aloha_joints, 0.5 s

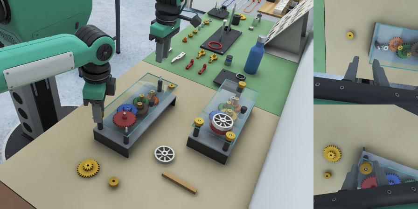R joints 95 48 -94 123 -87 88 43, 469 -185 106, -1 0 -100, -52 85 0, 33. L joints 97 35 -87 115 98 -94 80, 493 103 162, 0 0 -100, 0 -100 0, 30. Torso joints 504. Base. Camera 843 -570 605, -35 67 -65, 85 52 9
[1.687, 0.613, -1.518, 2.006, 1.706, -1.637, 1.404, 0.27, 1.664, 0.845, -1.641, 2.151, -1.514, 1.540, 0.756, 0.30, 0.504, 0.000, 0.000, 0.000]

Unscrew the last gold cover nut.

[1.687, 0.613, -1.518, 2.006, 1.706, -1.636, 1.404, 0.27, 1.677, 0.845, -1.658, 2.149, -1.507, 1.525, 1.859, 0.30, 0.504, 0.000, 0.000, 0.000]
